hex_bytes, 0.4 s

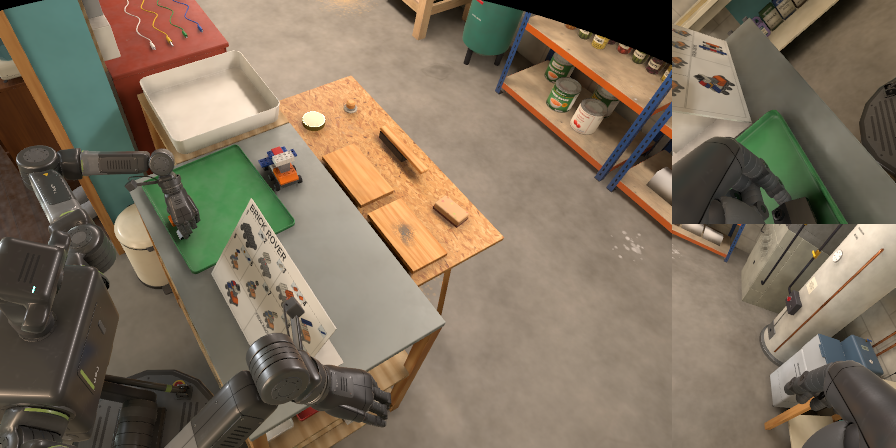R 64 852 253, 0 100 0, 100 0 3, 96, tips 15 -12 123, 21 106 124, 4 106 125, -13 107 122, -28 104 102. L -388 1274 873, 0 100 0, -51 0 86, 17, tips 15 -24 124, 15 -68 126, 6 -43 75, -10 -40 67, -21 -39 59. Base. Camera 1298, 5 81 58, 100 -6 0

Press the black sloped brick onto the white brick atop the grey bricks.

800800800800800800000800800800800800800800800800800800800800800800800800800800800800FFF83365F75485297874D8018017D78018017D78088007D9800800800
